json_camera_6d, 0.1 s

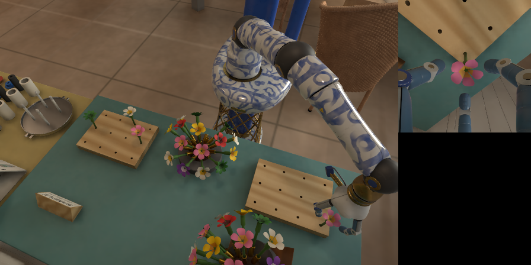R 389 240 728, 1 59 80, 99 11 -10, 61, tips 0 -39 147, 33 19 147, -33 20 147. Base. Camera 867, -1 -59 -81
{"arm": {"position": [0.389, 0.240, 0.728], "rotation": [0.147, -0.797, 0.586, 0.989, 0.110, -0.098], "gripper": 0.061, "thumb": [0.000, -0.039, 0.147], "index": [0.033, 0.019, 0.147], "middle": [-0.033, 0.020, 0.147]}, "base": [0.000, 0.000, 0.000]}

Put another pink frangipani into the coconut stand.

{"arm": {"position": [0.390, 0.252, 0.744], "rotation": [0.147, -0.796, 0.587, 0.989, 0.110, -0.099], "gripper": 0.053, "thumb": [0.000, -0.032, 0.147], "index": [0.029, 0.017, 0.147], "middle": [-0.028, 0.016, 0.147]}, "base": [0.000, 0.000, 0.000]}
